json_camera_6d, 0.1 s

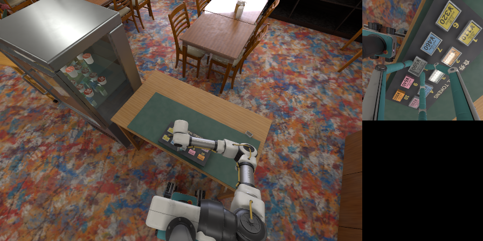R 22 173 1122, 8 46 89, 49 -79 36, 30, tips 0 -38 201, 12 6 200, -12 6 200. Base. Camera 1128, 0 -48 -88
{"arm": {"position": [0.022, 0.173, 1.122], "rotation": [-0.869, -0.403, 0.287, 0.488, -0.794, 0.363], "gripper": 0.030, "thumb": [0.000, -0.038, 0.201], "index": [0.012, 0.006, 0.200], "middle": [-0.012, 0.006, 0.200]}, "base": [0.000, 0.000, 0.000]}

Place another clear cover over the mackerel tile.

{"arm": {"position": [0.022, 0.176, 1.128], "rotation": [-0.872, -0.429, 0.238, 0.490, -0.755, 0.435], "gripper": 0.016, "thumb": [0.000, -0.028, 0.200], "index": [0.005, -0.001, 0.197], "middle": [-0.005, -0.002, 0.197]}, "base": [0.000, 0.000, 0.000]}
